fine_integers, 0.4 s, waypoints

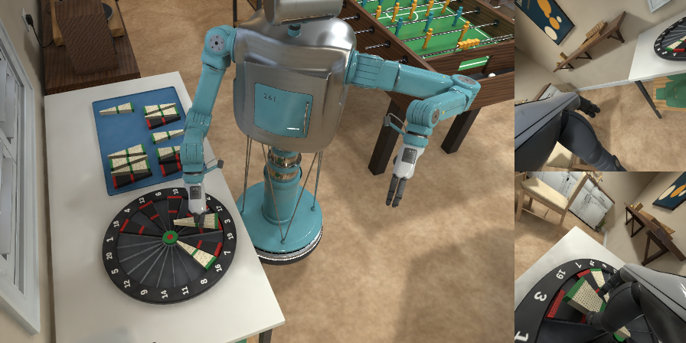R 527 -140 83, -1 0 -100, 92 39 -1, 17, tips 15 26 124, 15 70 125, 7 45 62. L 353 399 271, 0 0 -100, -100 0 0, 96, tips 15 12 123, 21 -106 124, 4 -106 125. Base. Camera 1184 243 1149, -64 -20 -74, -32 95 3
52661,-13965,8277,-17328,-26179,107,1667,1533,2579,12406,1527,6978,12519,665,4514,6235,35294,39916,27100,-22210,22210,19,9600,1512,1197,12310,2121,-10566,12424,409,-10619,12530,0,0,0

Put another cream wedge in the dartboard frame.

54990,-11755,6198,-17557,-26029,-30,165,1601,3483,12196,1639,6017,12327,665,4517,6227,35281,39924,27110,-22211,22223,5,9600,1512,1197,12310,2121,-10566,12424,409,-10619,12530,-1,-2,1
